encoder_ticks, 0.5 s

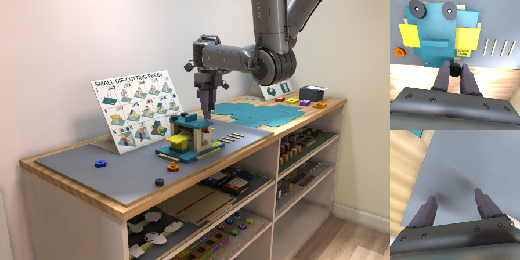R joints 24 2 -3 49 -17 -74 -24, 530 -224 896, -3 3 -100, -65 75 4, 79. L joints -11 -6 -17 107 -49 -102 -124, 312 58 1017, 0 0 -100, -14 -99 0, 25. Torso joints 774. Base. Camera -420 1036 1307, 60 -74 -30, -78 -63 0
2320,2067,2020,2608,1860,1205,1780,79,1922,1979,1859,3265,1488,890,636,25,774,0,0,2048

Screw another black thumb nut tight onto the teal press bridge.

2321,2067,2019,2607,1860,1205,1780,79,1922,1977,1861,3265,1488,889,634,0,774,1,1,2048
